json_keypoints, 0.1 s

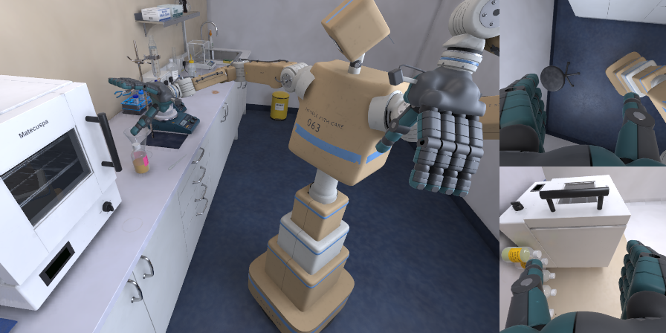R 626 -508 333, 98 21 -5, 6 -4 100, 156, tips 0 -96 181, 43 93 184, 14 93 184, -14 93 184, -43 93 184. L 298 335 442, 26 4 -97, -56 -81 -19, 156, tips 0 97 180, 43 -93 183, 14 -93 183, -14 -93 183, -43 -93 183. Camera 846 474 726, -52 -63 -58, -79 62 4
{"right": {"points": [509.0, -533.6, 338.7, 621.0, -504.7, 244.8, 631.3, -511.5, 420.8], "thumb": [0.0, -95.9, 180.6], "index": [42.7, 93.0, 183.6], "middle": [14.2, 93.0, 183.6], "ring": [-14.2, 93.0, 183.6], "little": [-42.7, 93.0, 183.6]}, "left": {"points": [267.2, 330.1, 558.3, 248.6, 264.1, 426.1, 347.4, 406.6, 458.8], "thumb": [0.0, 96.6, 180.2], "index": [42.7, -93.4, 183.4], "middle": [14.2, -93.4, 183.4], "ring": [-14.2, -93.4, 183.4], "little": [-42.7, -93.4, 183.4]}}

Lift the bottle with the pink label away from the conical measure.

{"right": {"points": [513.4, -542.1, 333.4, 617.0, -540.6, 226.5, 645.7, -526.8, 400.0], "thumb": [0.0, -95.8, 180.6], "index": [42.7, 92.8, 183.7], "middle": [14.2, 92.8, 183.7], "ring": [-14.2, 92.8, 183.7], "little": [-42.7, 92.8, 183.7]}, "left": {"points": [267.5, 331.2, 558.1, 249.0, 264.9, 426.0, 347.8, 407.4, 458.5]}}
